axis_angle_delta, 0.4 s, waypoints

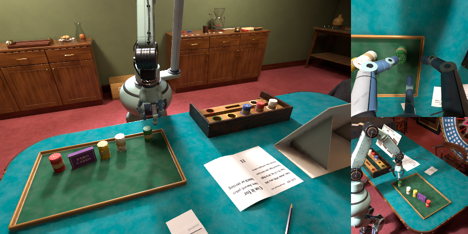R 336 -141 120, 0 1 -100, 65 76 1, 54, tips 0 -35 147, 30 18 147, -30 18 147. Base. Camera 1025 -402 558, -76 41 -51, 48 88 -2

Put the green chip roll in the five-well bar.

position: -0.4 -2.6 -0.1; rotation: -0.98 0.18 0.02 0.7; gripper: 5.4; thumb: 0.0 -0.1 -0.1; index: 0.0 0.0 0.0; middle: 0.0 0.0 0.0
base: 0.0 0.0 0.0
